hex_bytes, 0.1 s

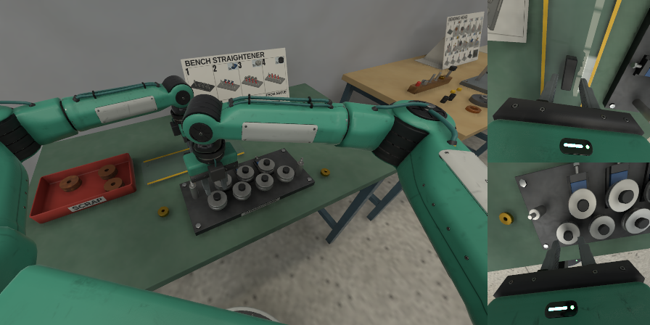R -72 418 312, 0 100 0, 90 0 43, 34. L -183 471 523, 0 100 -1, 43 -1 -90, 40. Camera 525, 0 72 69, 100 0 0

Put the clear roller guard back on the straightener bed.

800800800800800800B178087F6870800800800A22
